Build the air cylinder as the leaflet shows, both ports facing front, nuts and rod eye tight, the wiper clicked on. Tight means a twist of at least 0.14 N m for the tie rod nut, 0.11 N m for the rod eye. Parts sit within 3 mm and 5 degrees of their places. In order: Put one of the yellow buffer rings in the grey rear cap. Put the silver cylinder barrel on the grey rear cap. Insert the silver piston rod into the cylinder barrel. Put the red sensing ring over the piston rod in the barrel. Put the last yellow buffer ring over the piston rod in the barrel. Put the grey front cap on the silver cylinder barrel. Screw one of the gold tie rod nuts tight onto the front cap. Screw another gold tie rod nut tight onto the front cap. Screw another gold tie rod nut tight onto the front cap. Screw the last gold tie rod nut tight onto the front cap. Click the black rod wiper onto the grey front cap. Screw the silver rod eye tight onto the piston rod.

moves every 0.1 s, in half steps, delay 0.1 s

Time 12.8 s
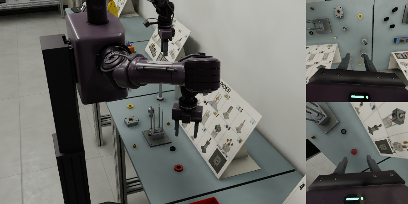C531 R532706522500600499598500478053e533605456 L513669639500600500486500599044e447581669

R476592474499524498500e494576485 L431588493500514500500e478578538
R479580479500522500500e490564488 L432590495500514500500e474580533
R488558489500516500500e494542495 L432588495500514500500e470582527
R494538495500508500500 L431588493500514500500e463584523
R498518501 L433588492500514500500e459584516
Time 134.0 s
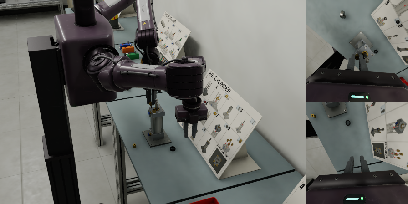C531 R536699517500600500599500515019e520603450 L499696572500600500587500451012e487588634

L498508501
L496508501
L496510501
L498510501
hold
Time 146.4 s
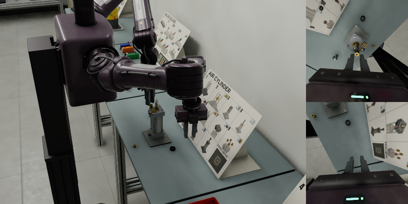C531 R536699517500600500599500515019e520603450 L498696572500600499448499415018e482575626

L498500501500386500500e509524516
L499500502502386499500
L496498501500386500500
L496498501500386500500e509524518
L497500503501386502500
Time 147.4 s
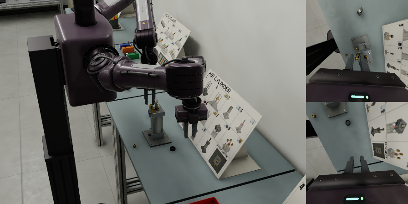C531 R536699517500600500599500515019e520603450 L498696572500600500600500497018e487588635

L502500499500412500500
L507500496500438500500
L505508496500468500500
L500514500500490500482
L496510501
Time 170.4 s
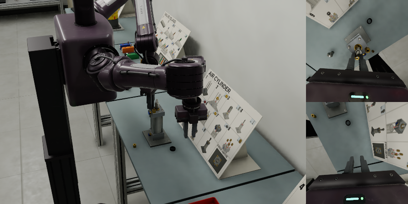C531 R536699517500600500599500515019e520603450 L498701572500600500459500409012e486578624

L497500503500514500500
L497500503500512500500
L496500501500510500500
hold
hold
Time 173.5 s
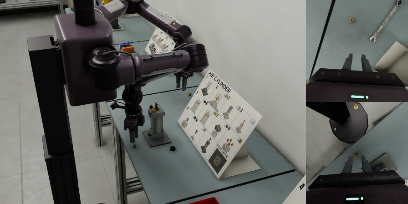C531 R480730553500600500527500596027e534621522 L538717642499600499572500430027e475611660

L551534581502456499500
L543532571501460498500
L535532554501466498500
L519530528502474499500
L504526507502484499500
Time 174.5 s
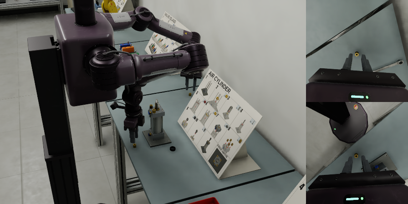C531 R480730552500600500528500596027e534621522 L552731664500600499596500472027e485627650

hold
R499500496 L496496493
R498500494 L497496490
R498500494
hold
hold
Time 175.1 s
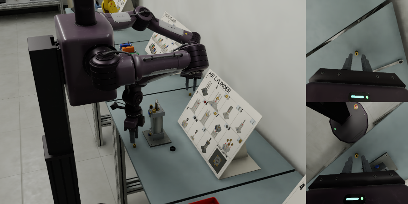C531 R481730552500600500528500596027e534621521 L552731663500600499596500471027e485627650

R499502498500502500500
R499514496500512500500
R499528496498520501500
R499532498500514500500
R499528498
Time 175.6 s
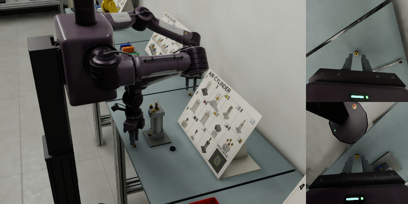C531 R481734552500600499535501594027e534624521 L552731663500600499596500471027e485627650

R499516498
R499504496500500500500
hold
R499498498500500500473
hold
hold
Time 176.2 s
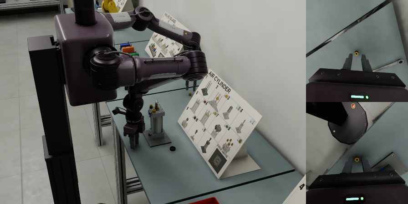C531 R481738551500600500537501593027e534627521 L552731663500600499596500471027e485627650

hold
hold
hold
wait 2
R498478499500484500500
R498452499500464500500
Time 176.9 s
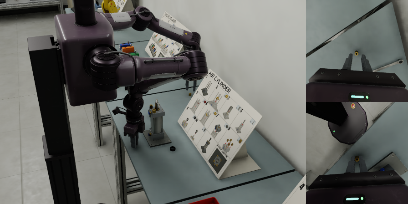C531 R481738552500600500537501593012e534627521 L552731663500600499596500471027e485627650

R496424501500446500500
R495404506500430500500e496406499
R498396509500422500500
R499394511500420500500
R509396516500418500500
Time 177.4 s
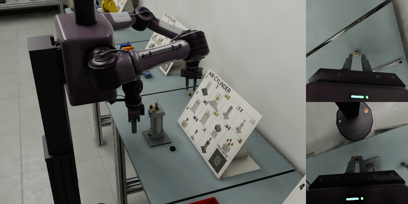C531 R481716553500600500483500599012e533607521 L552731664500600499596500471027e485627650

R521400523500414500500
R539408533500412500500e481424449
R554420543498412501500e479436456 Le504512491
R567434551499414502500e480452466
R574450553501418502500e482464480
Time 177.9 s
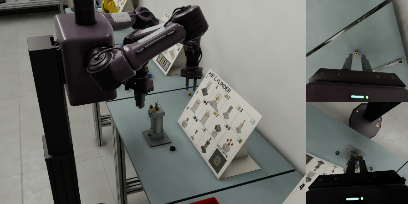C531 R489690561500600500416501554012e528584510 L552731663500600499596500471027e485627650

R574476553502418499500
R566502549502420499500
R544532531500430500500
R520552513502442499500
R504550501502456499500
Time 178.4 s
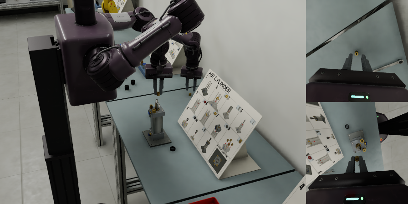C531 R507687575499600499402499483012e525580512 L552731664500600499596500471027e485628650

R499534496501472498500
R497518497501486498500
hold
hold
hold
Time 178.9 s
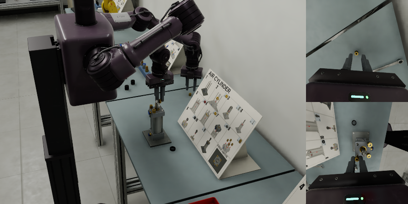C531 R508695576500600500409500460012e525583516 L552731663500600499596500471027e485627650

R498500492
R497504490
R496506493
R496506495
R499508496
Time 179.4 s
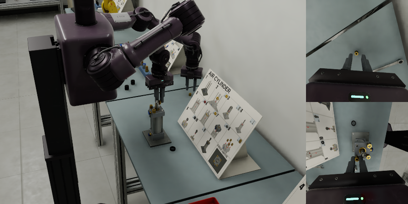C531 R508696575500600500408500460012e526583516 L552731663500600499596500471027e485628650

R499508498
R499510498
R499510496
hold
hold
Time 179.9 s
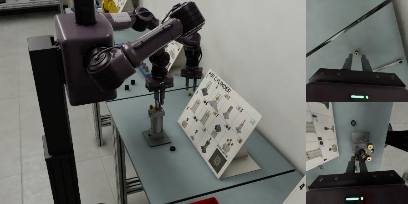C531 R508699575500600500408500460012e526585517 L552731663500600499596500471027e485628650

hold
R497502497501546502500e506510498
R497500497501592502500
R497500497500606500500
R497500497500606500500
R497500497500606500500
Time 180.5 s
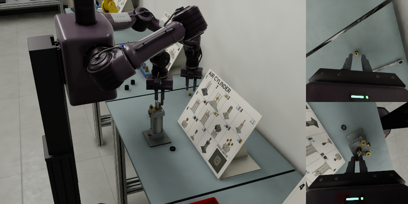C531 R508699575500600500400500503012e529589516 L552731663500600499596500471027e485628650

R497500497500608500500e513528494
R497500497500608500500
R498500499500606500500
R498500499500606500500
R498500499500608500500e509526495
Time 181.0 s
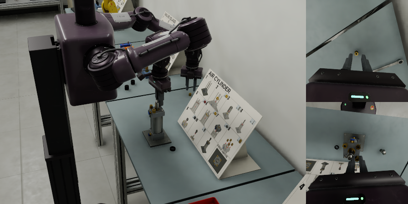C531 R508699575500600500451500587012e533597513 L552731664500600499596500471027e485627650

R498500499501606502500
R496500499500608500500e504510499
R496500499499608498500e501498502
R496500499499606498500
R496500499500606500500e500500500
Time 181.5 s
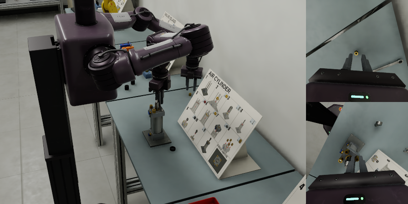C531 R508699574500600500558500581012e534601512 L552731663500600499596500471027e485627650

R496500499501606502500e498494501
R496500499499608498500e501502502
R498500501499600498500e501500502
R498500501500562500500
hold
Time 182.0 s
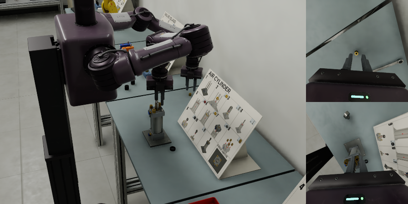C531 R508699574500600499600500495012e534601512 L552731663500600499596500471027e485627650

R498500501502504499500
R498500501502500499500
hold
R498500501500498500514
R498500501500498500506
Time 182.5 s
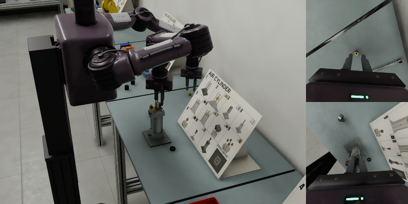C531 R508699574500600500599500485012e534601512 L552731663500600499596500471027e485628650

hold
hold
R498496499
R499488496e498486494
R499480498502496499500
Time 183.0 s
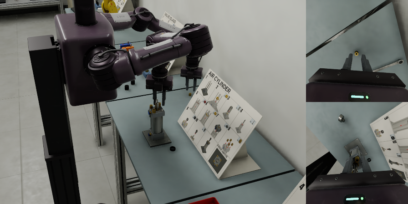C531 R508699575500600499599500485025e534601513 L552731664500600499596500471027e485628650

R501484502502478499500
R504494505500456500500
R503498503500424500500
R500500500500398500500e490476507
R498500499500388500500
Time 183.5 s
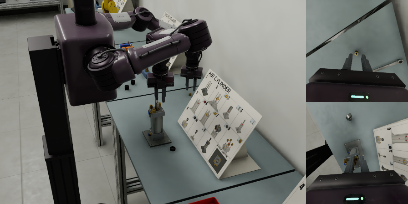C531 R509696576500600500599500511018e533597513 L552731663500600499596500471027e485628650

R497498497500386500500
R497498497500386500500e486470508
R499498496502386499500
R499498498502386499500
R499498498500386500500e482470511
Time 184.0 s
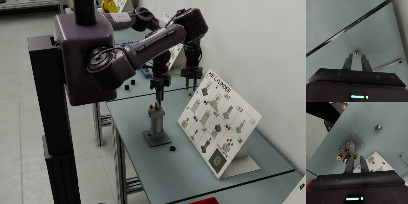C531 R509696576500600500538500593018e529589515 L552731663500600499596500471027e485628650

R499500496500386500500
R497500497500386500500
R498498499500386500500e477472513
R499498498502386499500
R499498496502386501500e476472511
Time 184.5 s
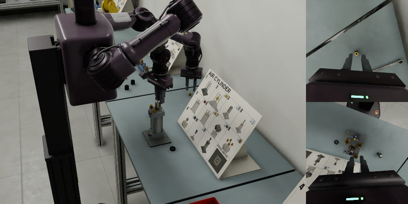C531 R509696576500600499427500568018e523580518 L552731663500600499596500471027e485628650

R497498497500386500500
R498498499500386500500
R498500499500386500500
R499500496500388500500e470476517
R499498496500386500500
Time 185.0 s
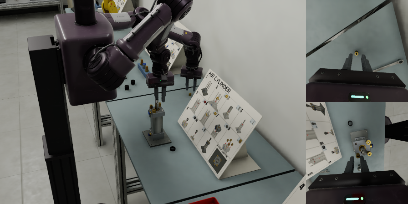C531 R509696576500600500406500465018e516573522 L552731663500600499596500471027e485628650

R499498498501386502500
R499498498501386502500e488494508
R499498496502386499500e504504499
R498500494502390499500
R495500491500412500500
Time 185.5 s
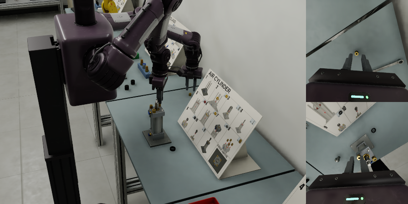C531 R509696576500600500488500401018e510569525 L552731664500600499596500471027e485628650

R493500490500438500500
R493506492500468500500
R496514495500490500482
R499510496
hold
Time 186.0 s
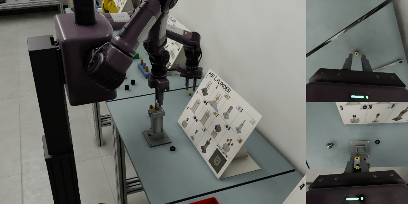C531 R508698575500600500537500407018e507568527 L552731664500600499596500471027e485628650

hold
hold
hold
R498500499500508500500
R498500499500548500500
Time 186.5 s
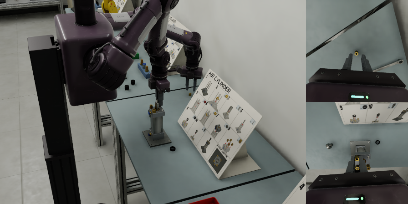C531 R508698575500600500537500407012e508568527 L552731663500600499596500471027e485628650

R498500499500592500500
R498500499500610500500
R497500497499616498500
R497500497501616498500
R498500499500614500500
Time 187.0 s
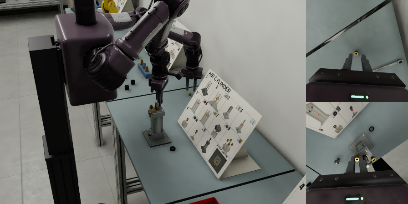C531 R508699575500600500459499409012e515573523 L552731663500600499596500471027e485628650

R498500499500614500500
R498500499502614499500e525528486
R498498499501614498500
R498498499500612500500
R498498499500614500500
